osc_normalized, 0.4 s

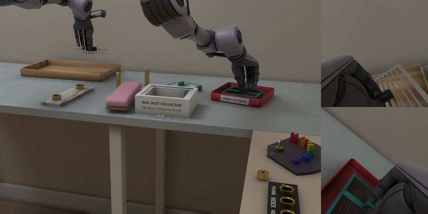R 513 -567 41, 8 -16 -98, 95 -29 13, 5, tips 14 35 124, 21 55 126, 5 56 126, -11 48 122, -29 50 109. L 666 80 127, 11 -2 -99, -89 -44 -9, 5, tips 15 -35 125, 21 -55 126, 5 -56 125, -11 -48 122, -29 -50 109. Base. Camera -905 -646 395, 92 25 -30, 26 -97 1

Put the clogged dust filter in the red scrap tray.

[0.001, 0.011, 0.128, 0.000, 0.000, 0.000, 0.47, 0.005, -0.066, -0.001, 0.008, 0.092, -0.007, 0.000, 0.067, -0.001, -0.008, 0.072, -0.001, -0.022, 0.102, 0.006, 0.000, 0.000, 0.000, 0.000, 0.000, 0.000, 1.00, 0.000, 0.000, 0.000, 0.000, 0.000, 0.000, 0.000, 0.000, 0.000, 0.000, 0.000, 0.000, 0.000, 0.000, 0.000, 0.000, 0.000, 0.000]
